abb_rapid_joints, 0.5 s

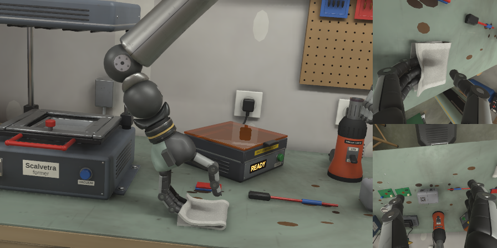R joints 112 16 -118 122 -61 8 103, 401 -50 244, 0 0 -100, 0 100 0, 126, tips 0 -75 145, 23 74 147, 0 74 147, -23 74 147. L joints 84 9 137 92 75 -4 -104, 390 338 40, 5 -53 -85, -3 -85 52, 62, tips 0 40 145, 23 -39 147, 0 -39 147, -23 -39 146. Torso joints 936. Camera -476 310 407, 97 7 -24, 9 -99 7
T_ROB_R: MoveAbsJ [112.4,15.5,-118.1,121.5,-60.6,7.5,102.6], vmax, fine, tool0;
T_ROB_R: g_MoveTo 126.1;
T_ROB_R: Set_thumb [0.0,-75.3,145.1];
T_ROB_R: Set_index [23.0,73.6,146.7];
T_ROB_R: Set_middle [0.0,73.6,146.7];
T_ROB_R: Set_ring [-23.0,73.6,146.7];
T_ROB_L: MoveAbsJ [83.6,8.9,137.4,91.6,75.5,-4.0,-104.5], vmax, fine, tool0;
T_ROB_L: g_MoveTo 62.0;
T_ROB_L: Set_thumb [0.0,40.5,144.9];
T_ROB_L: Set_index [23.0,-39.0,146.5];
T_ROB_L: Set_middle [0.0,-39.3,146.6];
T_ROB_L: Set_ring [-23.0,-39.3,146.2];
Set_torso [936.3];

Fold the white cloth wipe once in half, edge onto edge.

T_ROB_R: MoveAbsJ [112.4,15.7,-118.2,121.6,-60.6,7.5,102.5], vmax, fine, tool0;
T_ROB_L: MoveAbsJ [88.0,5.6,133.8,101.8,69.4,-12.3,-110.4], vmax, fine, tool0;
T_ROB_L: g_MoveTo 61.9;
T_ROB_L: Set_thumb [0.0,40.6,144.9];
T_ROB_L: Set_index [23.0,-39.2,146.5];
T_ROB_L: Set_middle [0.0,-38.8,146.7];
T_ROB_L: Set_ring [-23.0,-40.0,146.9];
